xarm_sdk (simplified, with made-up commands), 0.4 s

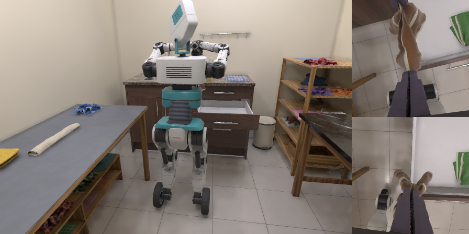R 522 -58 1042, -9 0 -100, -5 -100 0, 3. L 378 -52 1043, 17 0 -98, -4 -100 0, 2. Base. Camera -1404 -289 1351, 91 21 -35, 22 -98 -2
right.set_servo_cartesian([522.2, -57.7, 1042.5, 179.8, 5.2, -2.7])
right.set_gripper_position(19)
left.set_servo_cartesian([377.9, -52.1, 1042.7, -179.7, -10.0, -2.3])
left.set_gripper_position(16)
base.move(0.0, 0.0, 0.0)

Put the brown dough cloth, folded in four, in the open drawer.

right.set_servo_cartesian([522.8, -57.0, 1042.4, 179.7, 5.2, -2.7])
right.set_gripper_position(30)
left.set_servo_cartesian([377.6, -51.9, 1042.9, -179.8, -10.0, -2.4])
left.set_gripper_position(0)
base.move(0.0, 0.0, -8.6)
